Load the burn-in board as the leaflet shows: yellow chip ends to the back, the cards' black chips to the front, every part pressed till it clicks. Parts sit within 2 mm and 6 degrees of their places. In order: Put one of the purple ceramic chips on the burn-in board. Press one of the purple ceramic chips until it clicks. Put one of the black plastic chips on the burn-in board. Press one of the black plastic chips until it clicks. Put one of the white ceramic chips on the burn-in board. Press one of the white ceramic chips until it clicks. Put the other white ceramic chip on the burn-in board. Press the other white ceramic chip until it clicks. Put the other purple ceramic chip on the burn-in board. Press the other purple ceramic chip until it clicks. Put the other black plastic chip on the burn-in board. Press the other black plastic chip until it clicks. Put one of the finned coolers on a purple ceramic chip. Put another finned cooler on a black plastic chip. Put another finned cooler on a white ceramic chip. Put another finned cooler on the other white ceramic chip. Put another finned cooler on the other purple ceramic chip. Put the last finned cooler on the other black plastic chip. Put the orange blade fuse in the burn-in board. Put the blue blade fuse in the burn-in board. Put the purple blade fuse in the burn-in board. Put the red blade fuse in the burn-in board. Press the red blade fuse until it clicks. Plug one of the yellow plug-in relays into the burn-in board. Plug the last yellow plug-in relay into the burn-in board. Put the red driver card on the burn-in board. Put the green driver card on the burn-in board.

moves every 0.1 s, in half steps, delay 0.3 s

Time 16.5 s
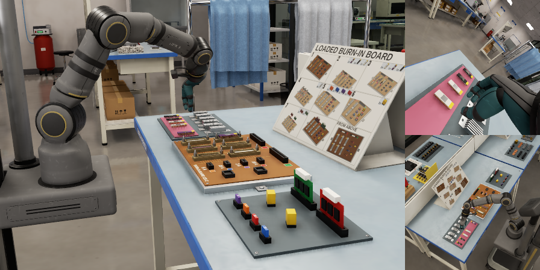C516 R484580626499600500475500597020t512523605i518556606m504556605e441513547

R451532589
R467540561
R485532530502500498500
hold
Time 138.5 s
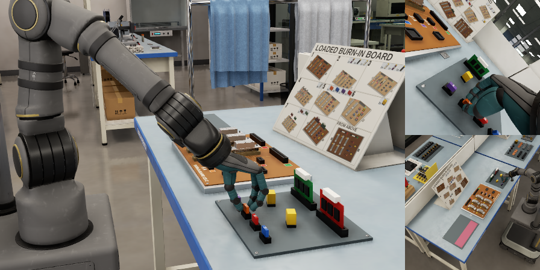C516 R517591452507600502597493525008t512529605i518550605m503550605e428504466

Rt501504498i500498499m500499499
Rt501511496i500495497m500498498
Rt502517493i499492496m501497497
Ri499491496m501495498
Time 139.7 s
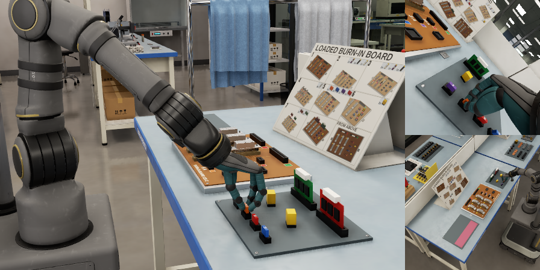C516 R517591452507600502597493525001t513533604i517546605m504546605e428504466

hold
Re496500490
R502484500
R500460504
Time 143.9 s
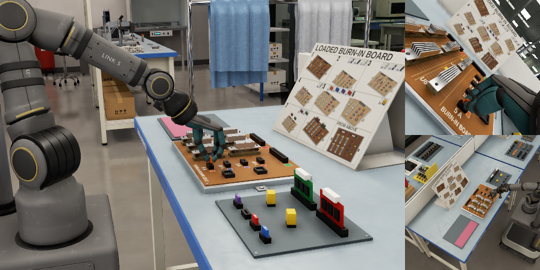C516 R501587514506600502596494526000t513533604i517546605m504546605e408507481

R500522498
hold
hold
hold
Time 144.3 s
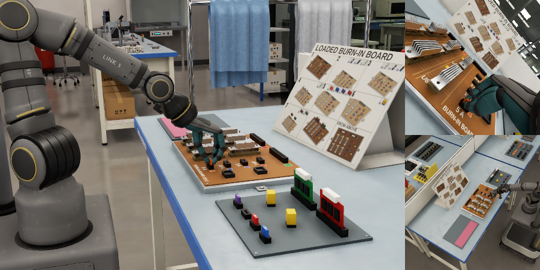C516 R501589514506600502596494526000t513533604i517546605m504546605e409507481

R500506498
R500500498t501512496i500493497m500497499
R500498498t500504499i500498499m500499500
Rt500499500i500501500m500501500
Rt500499500
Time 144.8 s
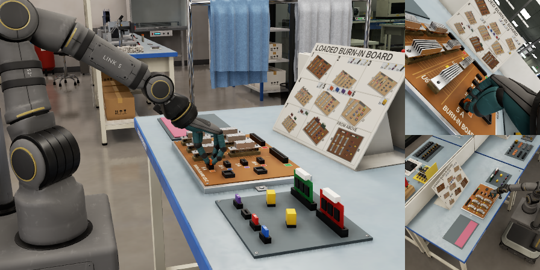C516 R501589514506600502596494526000t513533604i517546605m504546604e409507481

Rt500498500i500502500m500502500
Rt500498500i500502500m500502500
Rt500497500i500503500m500503500
hold
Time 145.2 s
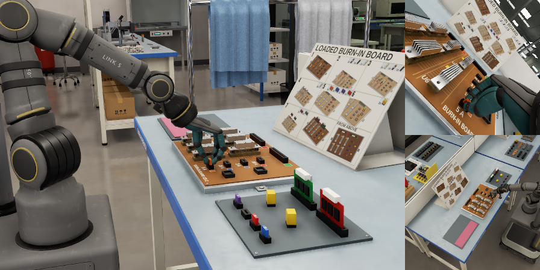C516 R501589514506600502596494526003t512531604i518548605m504547605e408507481

Ri500502500m500502500
Rt500498500m500502500
R502496500i500501500
R504476498
R504454490i500501500
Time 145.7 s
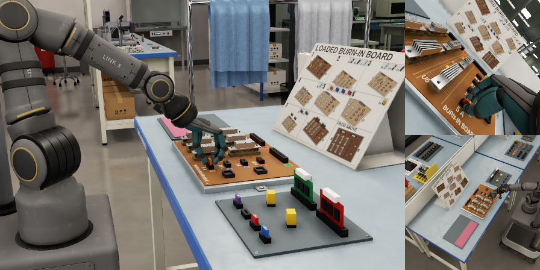C516 R501589514505600502596494526010t512528604i518551605m504551605e408507481

R511438464e472504491
R519438430
R528454397
R531476375
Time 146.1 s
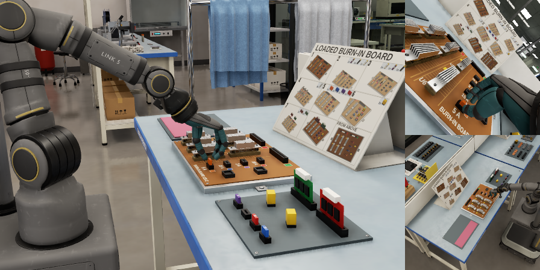C516 R501585513506600502596494526012t512527604i518552605m504552605e407507481

R533492365500502500500
R535500361
R535502359
R535502359
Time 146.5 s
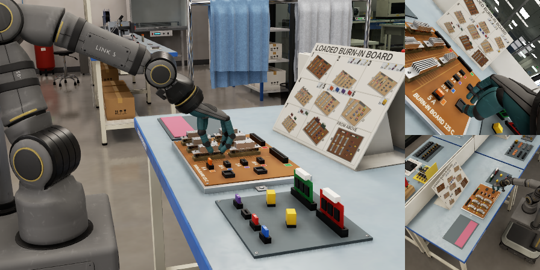C516 R505578498506600502596494526012t512527604i518552605m504552605e405507476

R535502357498502498500
R535500359
R535500359
R535500359
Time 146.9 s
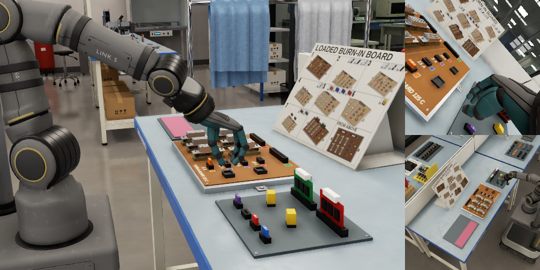C516 R511578476506600502596494526012t512527604i518552605m504552605e410505470

R535500359
R535504359500502500500
R533512367
R531524379
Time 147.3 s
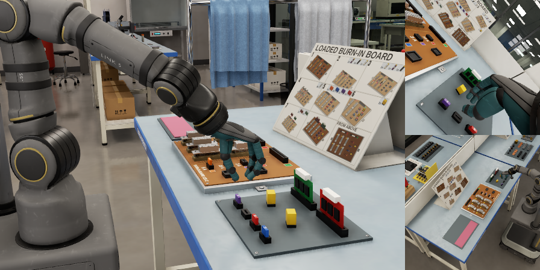C516 R516578454506600502597493525012t512527604i518552605m504552605e418504465

R522538414
R515546446498502498500
R505538476
R502522490
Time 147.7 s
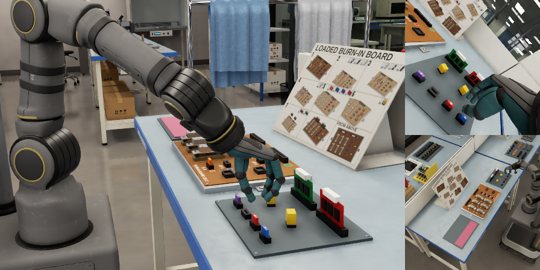C516 R521580433506600502597494525012t512527604i518552605m504552605e431504461

hold
hold
hold
R502508502
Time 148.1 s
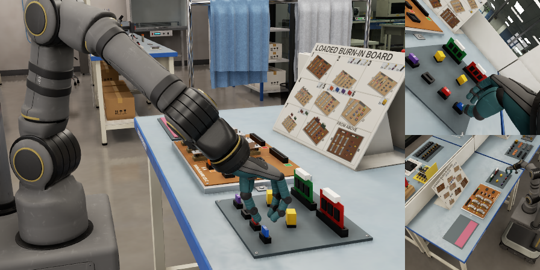C516 R522585428507600502597493524012t512527604i518552605m504552605e437505458

R502518500
R502530500
R502532500
R502526500
hold
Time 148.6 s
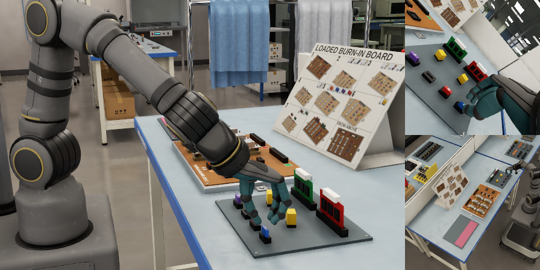C516 R522587428507600502597493524012t512527604i518552605m504552605e437506458

hold
Rt501502500i500498500m500498500
R500500500t501504500i500496500m500496500
Rm500496500
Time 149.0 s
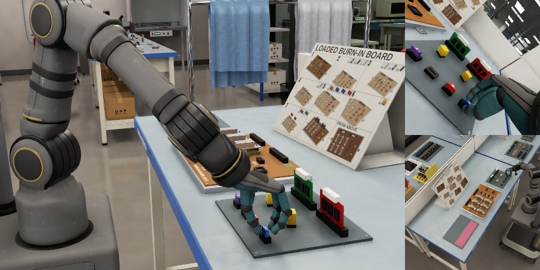C516 R523591428507600502597493524012t512527604i518552605m504552605e439506457

Rt500504500i500496500m500496500
Rt500504500i500496500m500495500
Ri500496500
Rt500500499i500499500m499500500
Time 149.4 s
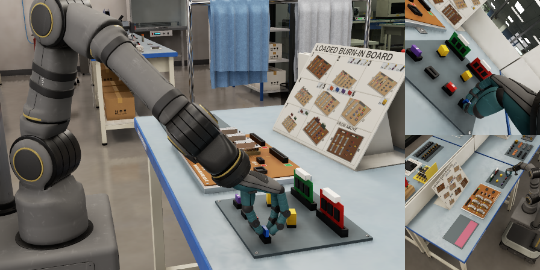C516 R523591428507600502597493524006t513530604i518549605m504548605e439506457

Rt500506498i500496499m500499499
Rt501513495i499493497m500497498
Rt502516494i499490496m500495497
R500496500m500495497
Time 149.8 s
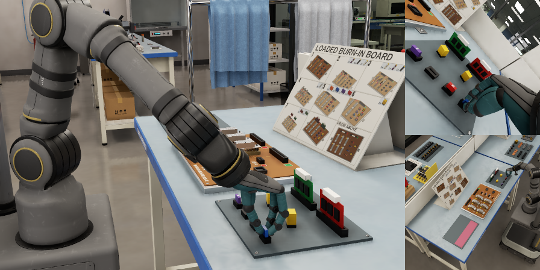C516 R523591428507600501597493524003t513531604i518547606m503547606e439506457

R500476502i500490496m500494498
R500454510m501495498
R497438536
R493440570
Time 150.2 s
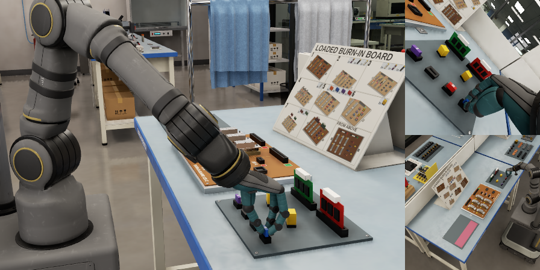C516 R523591428507600502597493524001t513533604i517546605m503546605e439506457

R488456604
R485476624
R483490636
R483498638
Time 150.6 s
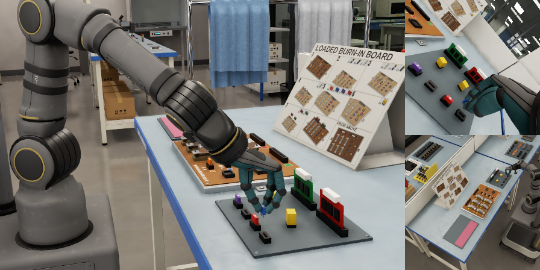C516 R522582435507600501597493524001t513533604i519546605m504546605e434505460

R483500640
R483500640
R483500640e469502527
R483500640
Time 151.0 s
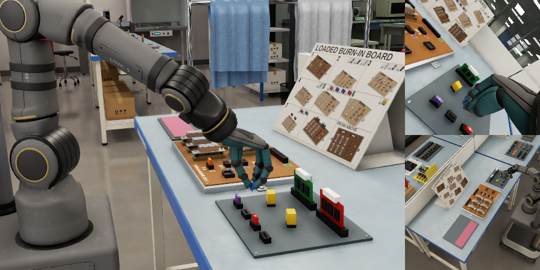C516 R519580456507600501597493524001t513533604i519546605m504546605e423504464

R483500640
R483500640
R483500640
R485500640502498500500
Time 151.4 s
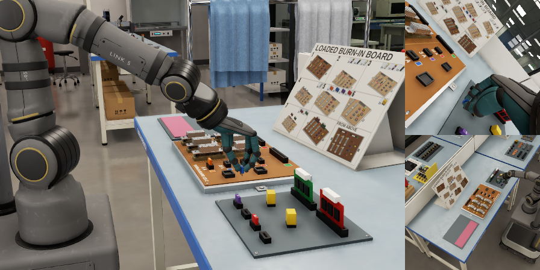C516 R516580478507600501597493524001t513533604i519546605m504546605e417504468

R485504636
R485510626
R488522598
R491532568
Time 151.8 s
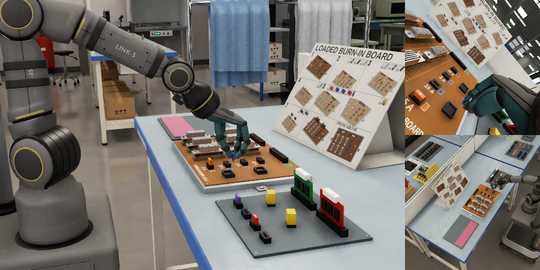C516 R513580500507600501597493524001t513533604i519546605m504546605e416504472

R497528536
hold
hold
R500502500
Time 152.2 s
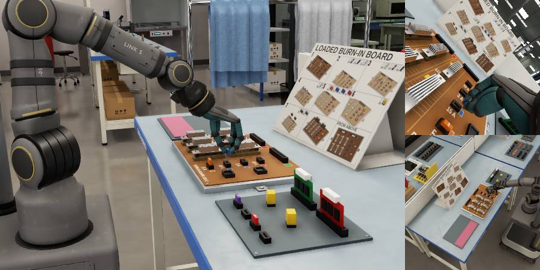C516 R511584515507600501597493524001t513533604i519546605m504546605e418505477

hold
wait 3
R502500496
hold
hold
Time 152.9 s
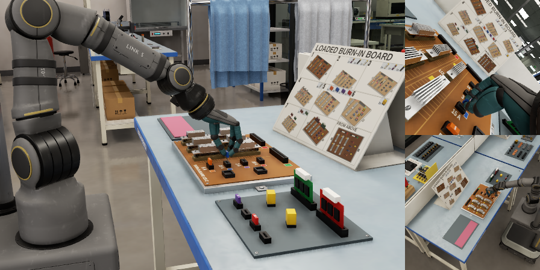C516 R511585517507600502597493525001t513533604i519546605m504546605e420505477

R502500498
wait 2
R500504500500500496500
R500508500498498492500
R498514500
R500514500
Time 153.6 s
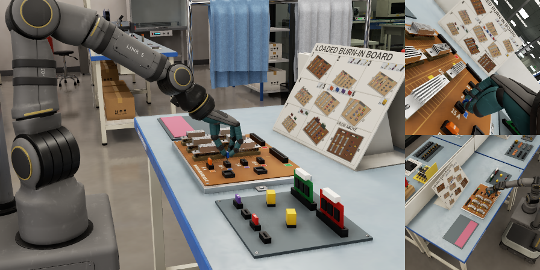C516 R511585516507600502597493525001t513533604i519546605m504546605e420505477

R500512498500500498500
hold
hold
hold
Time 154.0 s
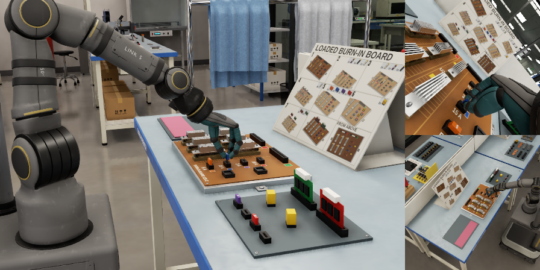C516 R511587516510599501596490525001t513533604i519546605m504546605e419505479

R502498498
R502492498
hold
R502496498t502514495i498490495m500494497
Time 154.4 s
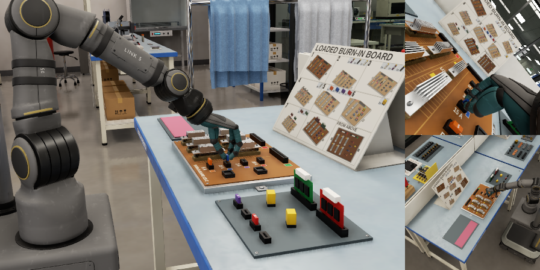C516 R511587516511599501596489525000t513533604i519546605m504546605e419505479

R502504498
R502508498
R502508498
hold
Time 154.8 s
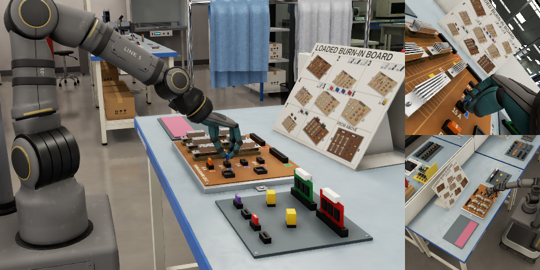C516 R511586516511599501596489525001t513532604i518545605m504546605e419505479

hold
hold
R500498498
R500492500
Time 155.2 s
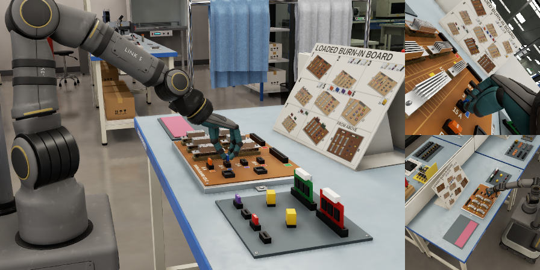C516 R511587516511599501596489525001t513532604i517545605m504545605e419505479

hold
R502496500
R502504500
R502510498
hold
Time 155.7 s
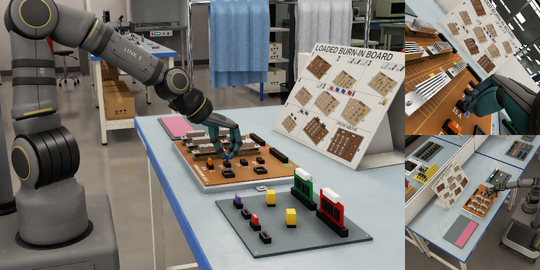C516 R511586516511599501596489525001t513532604i517545605m504545605e419505479

hold
hold
hold
R500508500
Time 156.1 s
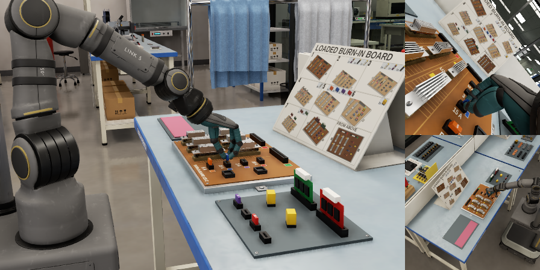C516 R511587516511599501596489525000t513532604i517545604m504545605e419505479

R500512500
R500514498i500491497
R502518498
R502520498
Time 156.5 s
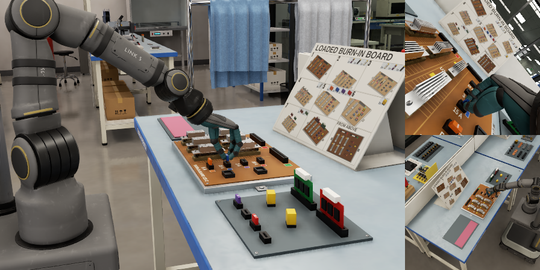C516 R511587516511599501596489525000t513532604i517545604m504545605e419505479

R502522498
hold
R500516498t501516494m500496498
hold
